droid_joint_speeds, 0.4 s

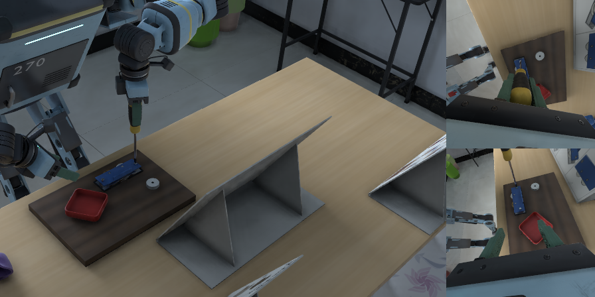R joints 108 64 -81 115 117 -58 -49, 455 -176 925, -1 70 -71, 100 1 0, 70. L joints 134 20 -93 103 -76 89 143, 453 37 976, 0 0 -100, 87 -49 0, 29. Torso joints 371. Base. Camera 1439 -730 1895, -52 58 -63, 70 71 8

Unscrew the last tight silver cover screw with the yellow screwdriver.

[0.00, 0.00, 0.00, 0.00, 0.00, 0.00, 0.00, 0.37, -0.11, -0.01, 0.13, -0.01, -0.09, 0.12, -1.99, 1.00, 0.001, 0.000, 0.000, 0.000]
